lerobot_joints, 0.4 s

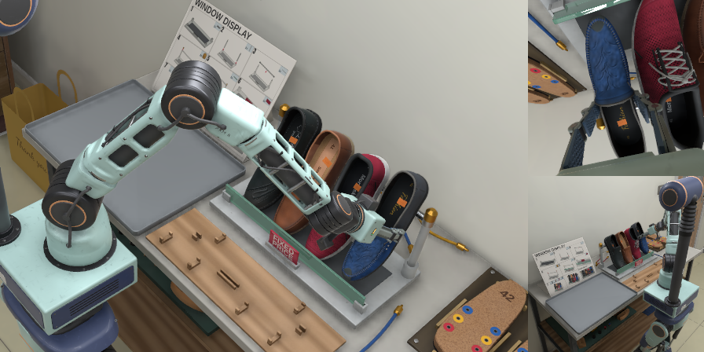R joints 49 32 -2 102 81 39 -116, 559 -382 200, 78 1 -62, -1 100 0, 73. Torso joints 432. Base. Camera -500 -941 1380, 55 48 -68, 72 -69 10
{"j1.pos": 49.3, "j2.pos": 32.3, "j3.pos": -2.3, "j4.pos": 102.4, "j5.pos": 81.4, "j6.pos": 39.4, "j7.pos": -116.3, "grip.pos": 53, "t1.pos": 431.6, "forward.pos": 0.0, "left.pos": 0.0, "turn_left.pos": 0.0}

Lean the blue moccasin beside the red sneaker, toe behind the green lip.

{"j1.pos": 50.4, "j2.pos": 33.7, "j3.pos": -1.6, "j4.pos": 103.8, "j5.pos": 84.2, "j6.pos": 39.2, "j7.pos": -120.8, "grip.pos": 47, "t1.pos": 431.7, "forward.pos": -0.1, "left.pos": 0.0, "turn_left.pos": 0.0}
